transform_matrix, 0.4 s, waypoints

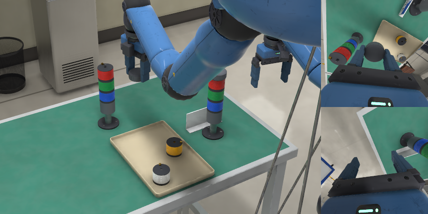R 522 -141 181, 0 0 -100, 0 100 0, 94. L 624 259 219, 1 0 -100, -89 -45 0, 54. Base. Camera -734 646 1045, 79 -27 -56, -32 -95 1
right matrix: -1.000 0.000 0.000 0.522 0.000 1.000 0.000 -0.141 0.000 0.000 -1.000 0.181; gripper: 0.094
left matrix: 0.447 -0.895 0.007 0.624 -0.895 -0.447 -0.004 0.259 0.006 -0.004 -1.000 0.219; gripper: 0.054
base: 0.000 0.000 0.000

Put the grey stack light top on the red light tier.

right matrix: -1.000 0.000 0.000 0.521 0.000 1.000 0.000 -0.141 0.000 0.000 -1.000 0.182
left matrix: 0.875 -0.485 0.005 0.662 -0.485 -0.875 -0.001 0.310 0.005 -0.001 -1.000 0.269; gripper: 0.044
